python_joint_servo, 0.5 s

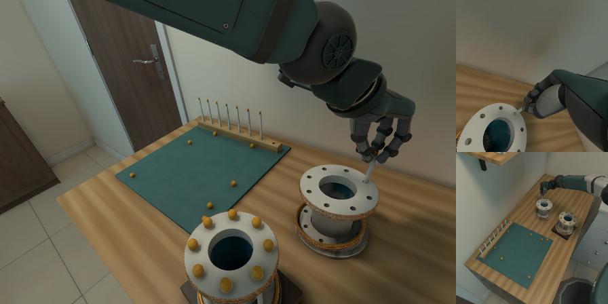R joints 21 46 73 16 3, 757 -244 180, 13 -2 -99, 91 -38 13, 0, tips 16 37 124, 21 52 125, 4 53 125. Torso joints 619. Base. Camera 403 -362 425, 44 70 -57, 79 -61 -13
arm.servo_j([0.360, 0.807, 1.272, 0.287, 0.047])
arm.gripper.move(0.000)
arm.move_thumb(0.016, 0.037, 0.124)
arm.move_index(0.021, 0.052, 0.125)
arm.move_middle(0.004, 0.053, 0.125)
torso.move(0.619)
base.move(0.000, 0.000, 0.000)

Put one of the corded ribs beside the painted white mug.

arm.servo_j([0.359, 0.764, 1.227, 0.375, 0.048])
arm.move_thumb(0.016, 0.038, 0.123)
arm.move_index(0.021, 0.052, 0.126)
arm.move_middle(0.004, 0.052, 0.125)
